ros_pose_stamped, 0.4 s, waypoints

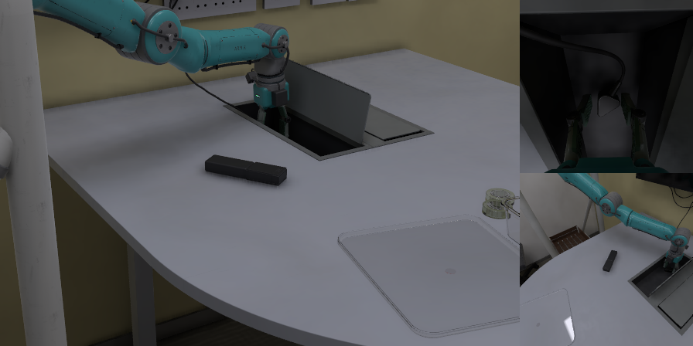R 1033 287 698, 8 3 -100, 100 0 8, 48. Camera 41 -1258 1398, 48 78 -40, 85 -52 1
pose: {position: {x: 1.0334, y: 0.2874, z: 0.6982}, orientation: {x: 0.707, y: 0.706, z: 0.037, w: 0.019}}
gripper: {position: 0.0484}

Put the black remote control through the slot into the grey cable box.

pose: {position: {x: 1.0330, y: 0.2866, z: 0.7639}, orientation: {x: 0.707, y: 0.706, z: 0.037, w: 0.019}}
